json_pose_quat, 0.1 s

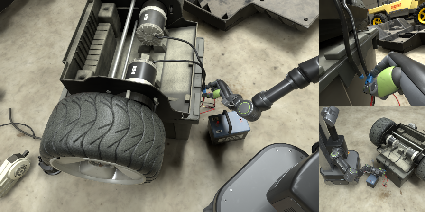R 528 -128 222, 66 48 -57, 63 -77 8, 9, tips 14 31 114, 19 61 112, 7 51 61, -12 48 55, -26 45 51. Camera 172 295 1119, 42 -23 -88, -63 -77 -10
{"arm": {"position": [0.528, -0.128, 0.222], "rotation": [0.122, -0.828, -0.316, -0.447], "gripper": 0.009, "thumb": [0.014, 0.031, 0.114], "index": [0.019, 0.061, 0.112], "middle": [0.007, 0.051, 0.061], "ring": [-0.012, 0.048, 0.055], "little": [-0.026, 0.045, 0.051]}}

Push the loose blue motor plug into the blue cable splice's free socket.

{"arm": {"rotation": [0.122, -0.828, -0.317, -0.447], "gripper": 0.000, "thumb": [0.020, 0.057, 0.105], "index": [0.022, 0.045, 0.106], "ring": [-0.012, 0.047, 0.055]}}
